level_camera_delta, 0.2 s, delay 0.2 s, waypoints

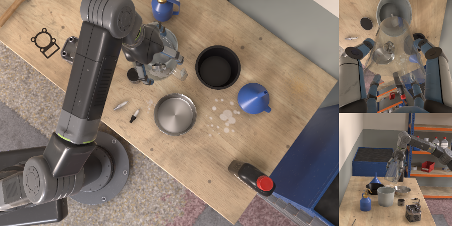R -33 692 224, 30 95 -1, 92 -29 -26, 118, tips 0 -72 149, 67 -3 150, 1 62 150, -67 -3 149. Camera 1807, 0 99 10, 100 0 0

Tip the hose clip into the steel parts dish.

R584504528419427457485t503530501i456489494m497472500r532501500
